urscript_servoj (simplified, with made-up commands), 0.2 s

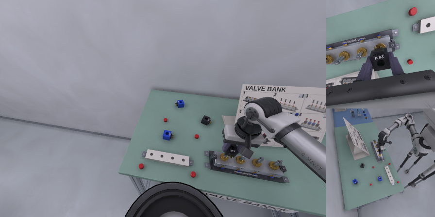R joints 100 97 -84 131 -81 90 31, 538 -201 129, 0 0 -100, -1 100 0, 37. Torso joints 671. Base. Camera 249 15 614, 68 13 -72, 19 -98 0
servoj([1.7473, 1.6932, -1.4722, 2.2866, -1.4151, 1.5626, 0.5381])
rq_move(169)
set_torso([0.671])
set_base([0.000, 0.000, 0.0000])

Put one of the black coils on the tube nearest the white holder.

servoj([1.7471, 1.6791, -1.5034, 2.2928, -1.4451, 1.5477, 0.5420])
rq_move(190)
set_base([0.000, 0.000, 0.0001])
